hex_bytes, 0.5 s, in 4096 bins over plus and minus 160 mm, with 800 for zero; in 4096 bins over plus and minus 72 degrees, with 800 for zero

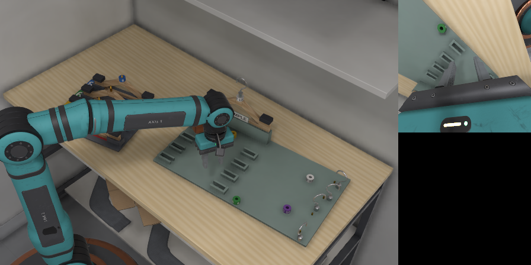R 77 1228 1138, 0 100 1, -93 0 -37, 42. Camera 1376, 2 69 72, 100 -3 0

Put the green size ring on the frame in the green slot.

AD65E9B418008008009DA
